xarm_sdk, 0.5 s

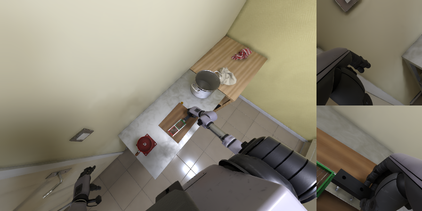R 279 -423 74, 0 0 -100, 99 13 0, 20, tips 14 30 124, 22 66 125, 5 66 125, -12 43 56, -28 40 51. L 255 370 280, 0 0 -100, -100 0 0, 96, tips 15 12 123, 26 -105 124, 5 -106 125, -16 -106 122, -40 -102 103. Base. Head -32 69. Camera 207 -30 1005, 31 -19 -93, -53 -85 0
right.set_servo_cartesian([279.4, -422.7, 73.8, -179.9, -0.2, 97.6])
right.set_gripper_position(179)
right.move_thumb(14.4, 30.5, 123.7)
right.move_index(22.1, 65.6, 125.2)
right.move_middle(5.0, 65.8, 125.1)
right.move_ring(-11.8, 43.1, 56.1)
right.move_little(-27.7, 39.9, 50.9)
left.set_servo_cartesian([254.7, 370.1, 279.6, 180.0, -0.1, -90.0])
left.set_gripper_position(850)
left.move_thumb(15.0, 12.0, 123.1)
left.move_index(25.9, -105.4, 124.4)
left.move_middle(5.0, -106.2, 125.3)
left.move_ring(-16.1, -106.3, 121.7)
left.move_little(-39.7, -102.0, 103.2)
base.move(0.0, 0.0, 0.0)
head.move(-31.9, 68.8)

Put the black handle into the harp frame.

right.set_servo_cartesian([278.3, -426.0, 65.1, -179.9, -0.1, 97.8])
right.set_gripper_position(46)
right.move_thumb(17.5, 56.4, 113.8)
right.move_index(21.1, 51.2, 120.5)
right.move_middle(5.0, 52.2, 119.4)
right.move_ring(-11.7, 43.2, 56.1)
right.move_little(-27.3, 39.4, 51.1)
left.set_servo_cartesian([254.7, 370.7, 279.9, 180.0, 0.0, -90.0])
base.move(0.0, 0.1, 0.0)
